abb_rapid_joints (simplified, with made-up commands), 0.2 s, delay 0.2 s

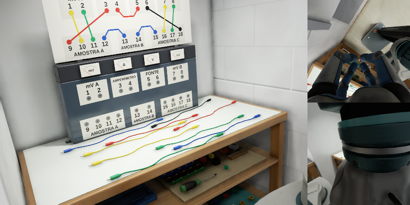R joints 108 -38 -6 97 -84 89 -73, 164 -342 231, 2 1 -100, 4 100 1, 19, tips 0 -19 157, 19 0 157, 0 19 157, -19 0 157. Torso joints 582. Base. Camera -191 521 441, 87 -40 -28, -44 -89 -10
MoveAbsJ [107.6,-38.2,-6.2,96.6,-83.8,88.9,-73.4], v10, fine, tool0;
g_MoveTo 19.1;
Set_thumb [0.0,-19.0,157.5];
Set_index [19.1,0.0,157.4];
Set_middle [0.0,19.1,157.4];
Set_ring [-19.1,0.0,157.4];
Set_torso [581.6];
Set_base [0.0,0.0,0.0];

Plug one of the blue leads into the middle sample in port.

MoveAbsJ [107.5,-38.7,-6.2,96.6,-83.1,89.0,-73.7], v200, fine, tool0;
g_MoveTo 19.7;
Set_thumb [0.0,-18.4,157.5];
Set_index [19.5,0.0,157.6];
Set_middle [0.0,19.5,157.6];
Set_ring [-19.5,0.0,157.6];
Set_base [35.6,0.2,0.9];
